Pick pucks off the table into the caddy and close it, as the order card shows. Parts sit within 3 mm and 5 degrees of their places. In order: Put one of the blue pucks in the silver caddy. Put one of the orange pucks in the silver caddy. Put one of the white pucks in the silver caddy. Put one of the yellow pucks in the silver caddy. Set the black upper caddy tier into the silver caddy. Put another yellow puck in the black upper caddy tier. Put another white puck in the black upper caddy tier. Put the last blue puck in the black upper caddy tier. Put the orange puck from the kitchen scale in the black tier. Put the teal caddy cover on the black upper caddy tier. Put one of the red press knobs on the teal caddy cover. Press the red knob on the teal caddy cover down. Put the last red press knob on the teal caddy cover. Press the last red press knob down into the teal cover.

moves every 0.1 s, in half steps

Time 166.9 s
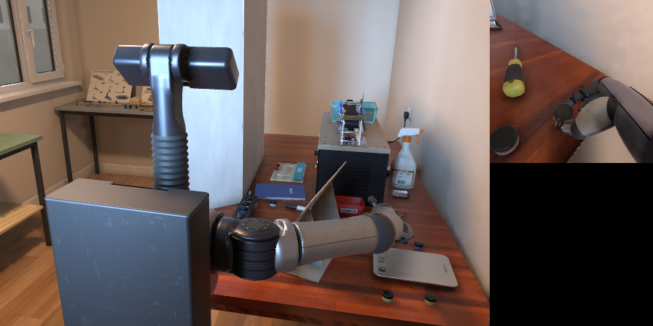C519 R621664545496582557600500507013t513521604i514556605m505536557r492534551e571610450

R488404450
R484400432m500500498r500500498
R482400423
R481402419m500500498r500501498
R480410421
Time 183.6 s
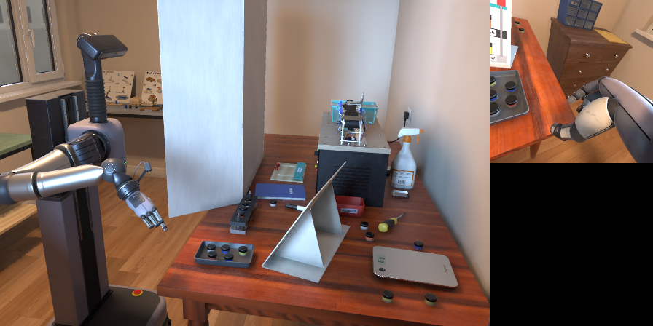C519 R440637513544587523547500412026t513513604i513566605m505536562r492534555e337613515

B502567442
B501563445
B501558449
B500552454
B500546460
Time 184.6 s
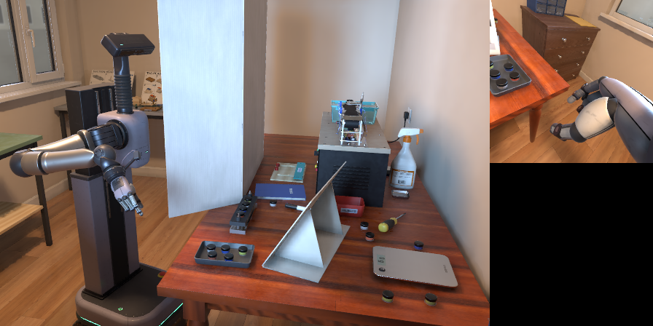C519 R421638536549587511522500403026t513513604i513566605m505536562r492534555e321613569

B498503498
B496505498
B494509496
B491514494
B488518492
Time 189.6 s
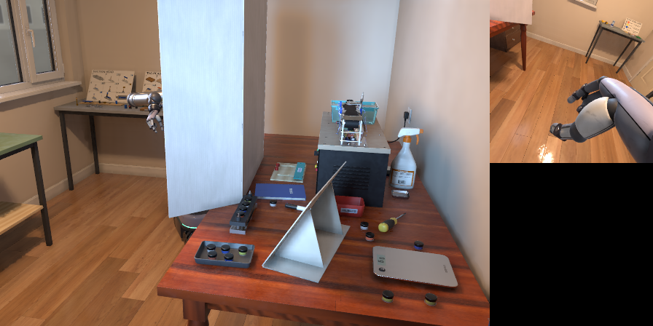C519 R386638785544587476453500412026t513513604i513566605m505536562r492534555e332613876

B498503499
B497506499
B494514499
B489522499
B485530499
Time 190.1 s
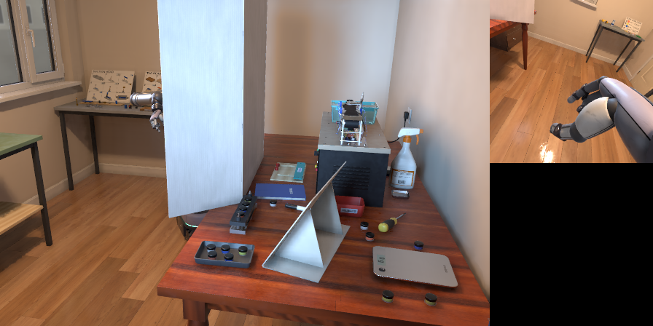C519 R390638791544587476452500412026t513513604i513566605m505536562r492534555e336613881

B482537499
B479544498
B476549498
B473554498
B471559498
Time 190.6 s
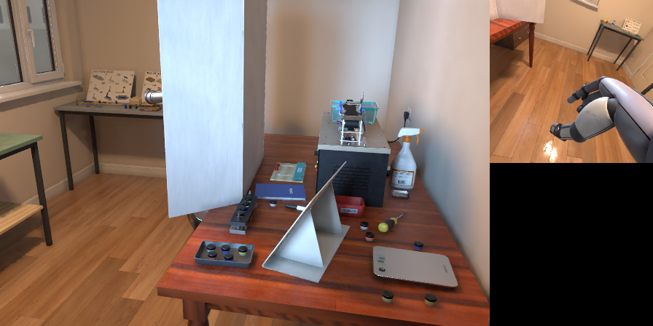C519 R408638812544587476452500412026t513513604i513566605m505536562r492534555e354613901

B470562497
B469564497
B468565497
B468566497
B469565497
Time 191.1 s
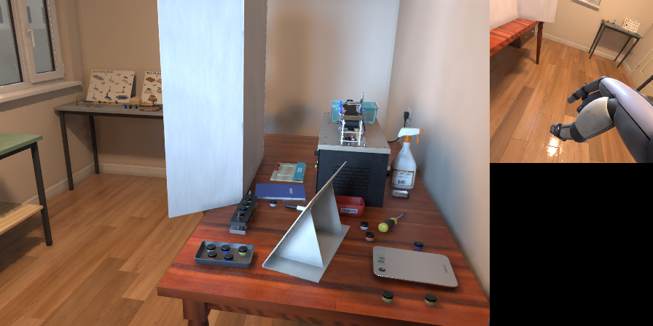C519 R433638840543587475451500413026t513513604i513566605m505536562r492534555e379613929

B469563498
B470561498
B472557498
B475552498
B477547498
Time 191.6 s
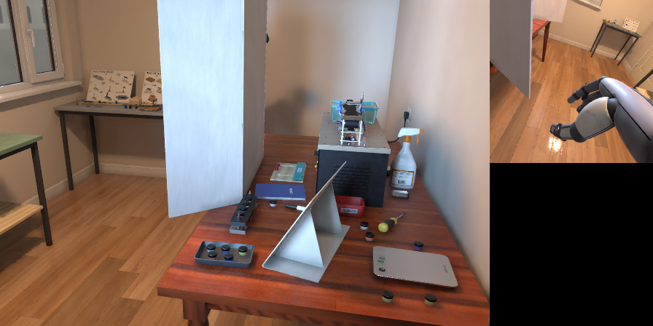C519 R455638865543587475450500413026t513513604i513566605m505536562r492534555e402613955

B480541498
B483534498
B487527499
B491519499
B495511499
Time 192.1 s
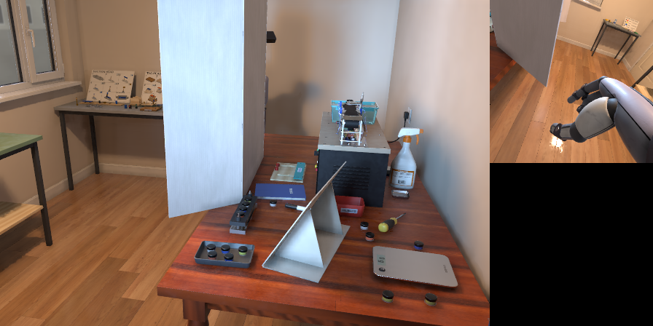C519 R466637877543587475450500414026t513513604i513566605m505536562r492534555e415613969

B500505503
B507506514
B517513531
B526522548
B532528560
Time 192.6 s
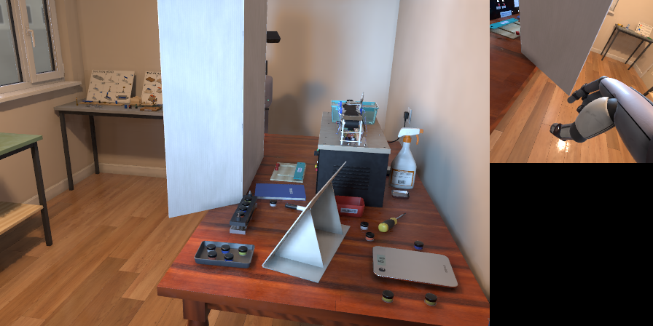C519 R488638868546587480459500409026t513513604i513566605m505536562r492534555e426613958

B534530566
B534529565
B530526557
B523520544
B514512528
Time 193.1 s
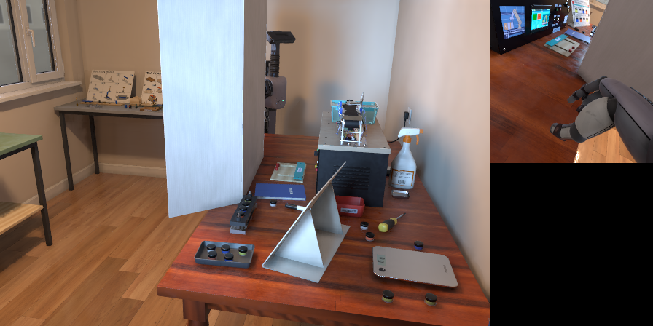C519 R536638855548587489478500402026t513513604i513566605m505536562r492534555e457613930

hold
hold
hold
hold
hold
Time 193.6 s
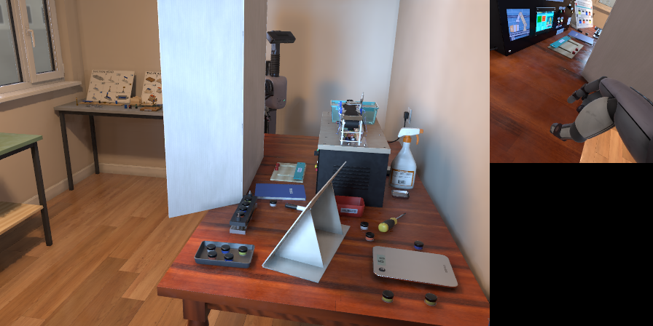C519 R537638856549587489479500402026t513513604i513566605m505536562r492534555e460613928

hold
hold
hold
B505502497
B516507491
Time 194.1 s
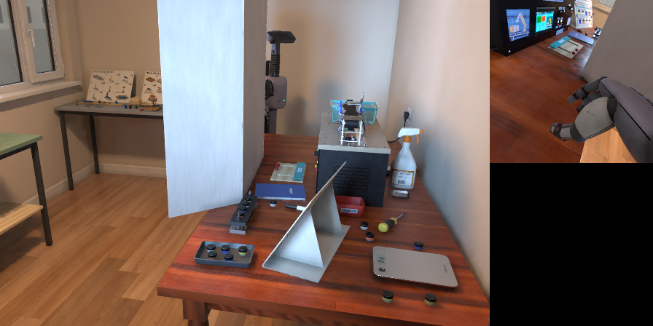C519 R536637855549587489478500402026t513513604i513566605m505536562r492534555e461613928

B530513484
B543519478
B551522473
B556524470
B556524470
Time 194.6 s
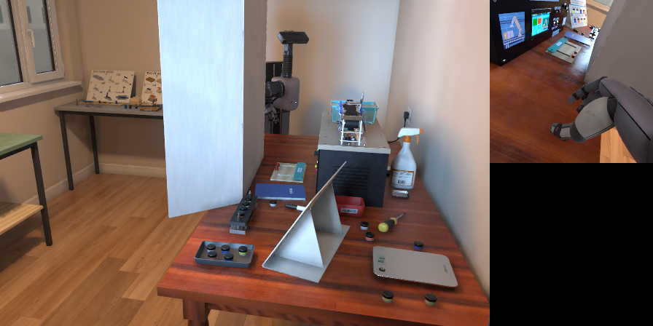C519 R547638843547587485469500405026t513513604i513566605m505536562r492534555e476613923

B553522472
B546519476
B536515481
B522510487
B510504494
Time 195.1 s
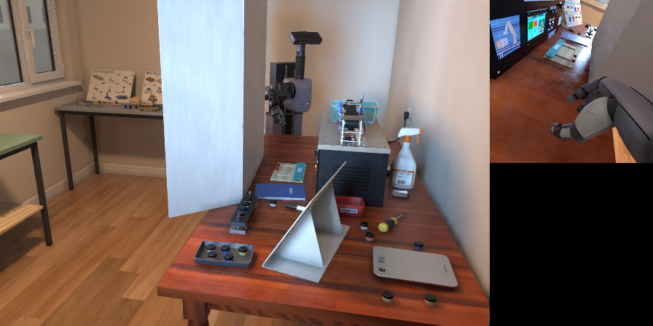C519 R555638832546587482463500407026t513513604i513566605m505536562r492534555e491613917

B509501499
B519500499
B534500497
B547500496
B556501496
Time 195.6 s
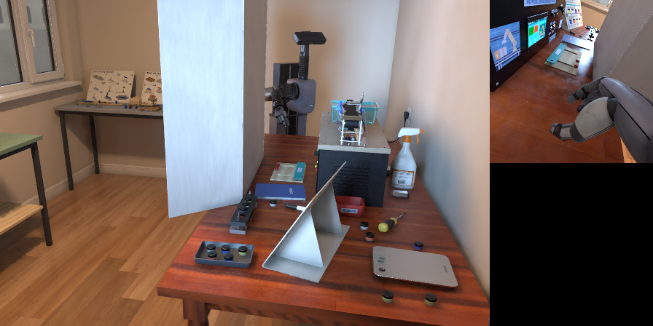C519 R560638819546587481462500408026t513513604i513566605m505536562r492534555e497613906

B561501495
B564501494
B564500495
B560501495
B552501496
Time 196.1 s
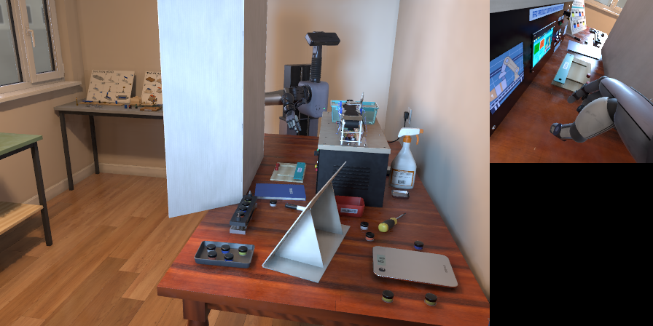C519 R573638791546587480460500408026t513513604i513566605m505536562r492534555e511613880

B541501496
B529500498
B515500499
hold
hold
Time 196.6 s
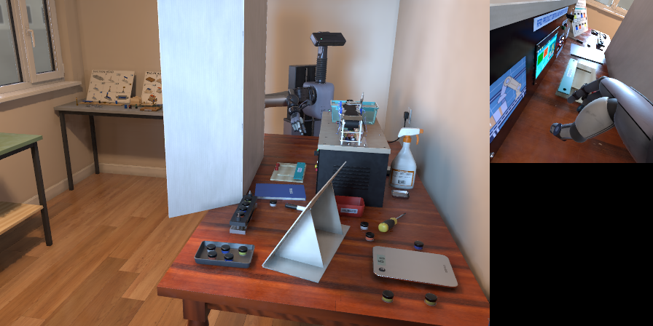C519 R577638782546587480460500408026t513513604i513566605m505536562r492534555e517613869

hold
hold
R501502494t500499500i500501500
R501508471500498502500t500490500i500510500
R500518440501494502500t500482500i500518500
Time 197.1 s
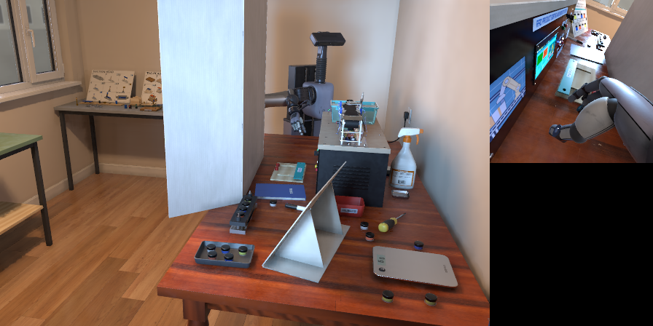C519 R577638781546587480460500408034t513507605i513572605m505536562r492534555e517613868

R499532403501490504500t500479499i500520499
R498544376501488504500
R497550361501486506500
R495552354501486506500
R495554353501486506500
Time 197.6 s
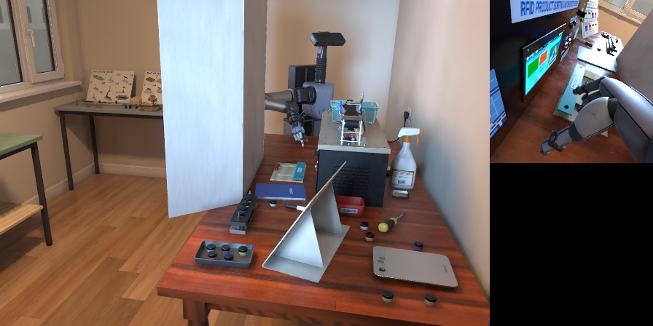C519 R576647757544588486468501405060t513490603i513589604m505536562r492534555e523608852

R495554353501486506500
R495556353501486506500
R496558357499486506500
R496558375499488506500
R498554401497490505500
